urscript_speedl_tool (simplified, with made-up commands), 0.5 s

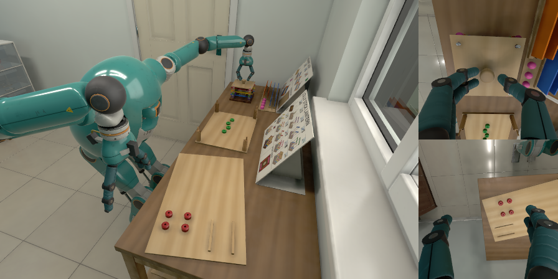R -191 415 401, 0 100 0, 32 0 95, 126, tips 0 -75 146, 12 74 147, -12 74 147. L 252 524 1487, 1 100 -1, 95 -1 -32, 33, tips 0 26 146, 12 -24 147, -12 -24 147. Base. Camera 666, 2 57 82, 100 -3 0

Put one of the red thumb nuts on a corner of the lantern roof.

right: speedl(in_tool([0.000, 0.000, 0.000, 0.00, 0.00, 0.00]), a=5)
right: rq_move(0)
right: set_thumb([0.000, 0.000, 0.000])
right: set_index([0.000, 0.000, 0.000])
right: set_middle([0.000, 0.000, 0.000])
left: speedl(in_tool([-0.157, 0.005, -0.067, 0.01, 0.00, -0.14]), a=5)
left: rq_move(194)
left: set_thumb([0.000, -0.002, 0.000])
left: set_index([0.000, 0.002, 0.000])
left: set_middle([0.000, 0.003, 0.000])
set_base([0.000, 0.000, 0.000])
